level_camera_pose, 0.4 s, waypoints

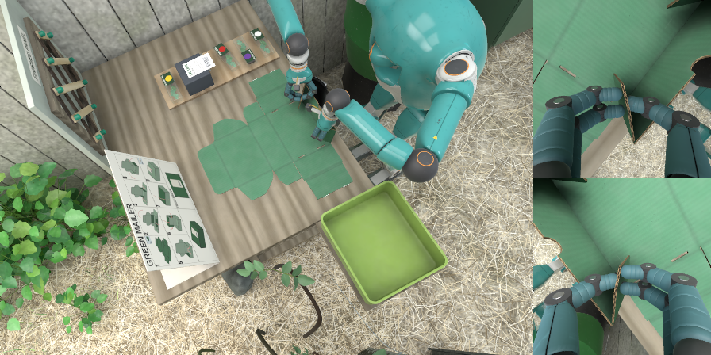R -3 1190 814, 1 98 -22, -100 3 7, 0, tips 0 -11 131, 12 7 130, -12 4 130. L 65 1191 676, -18 98 13, 51 -2 86, 0, tips 0 11 131, 12 -8 130, -12 -4 130. Base. Camera 1254, -10 92 39, 99 11 0
R499797453501598478400503507000t500500500i500500500m500500500 L516798419482598513551498586000t500500500i500500500m500500500 B500500500

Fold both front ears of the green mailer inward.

R501798453518595476405511470000t500514488i500491496m500494496 L517798421490595528579490561000t500487489i500512495m500505497
